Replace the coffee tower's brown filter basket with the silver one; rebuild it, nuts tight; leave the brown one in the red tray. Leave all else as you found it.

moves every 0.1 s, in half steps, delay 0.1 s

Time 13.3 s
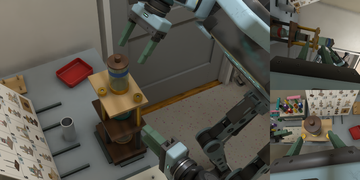C549 R496672431452580463438500579080e498659518 L507698390437500578500400500036e611716319

R470546475e493518496
R472546478e491524495
R473542480e492524493
R477538482
R484530486
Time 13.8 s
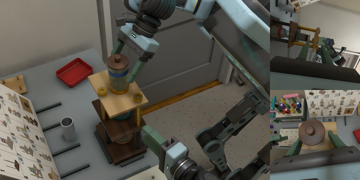C549 R489684425452580463438500579080e496665516 L507699390437500578500400500036e611716319

R492516493
R497504497
hold
R500500500500500500468
hold
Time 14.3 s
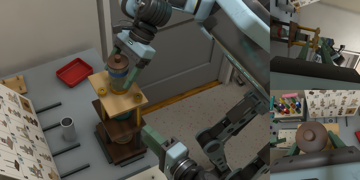C549 R488686424452579463438500579074e496666516 L507698390437500578500400500036e611716319

hold
hold
hold
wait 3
R500480500
R499460504
